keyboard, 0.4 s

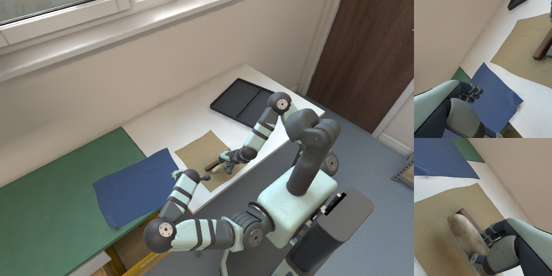R 82 1042 715, -1 100 0, -63 -1 78, 24, tips 14 27 103, 17 63 105, 3 62 105, -10 60 102. L -114 977 575, -1 100 0, 51 1 -86, 81, tips 13 11 103, 18 -89 104, 3 -90 106, -11 -90 102. Base. Camera 1875, -1 76 65, 100 1 0

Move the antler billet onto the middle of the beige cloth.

R> a51 r2 w55 q2 x15 L> x1
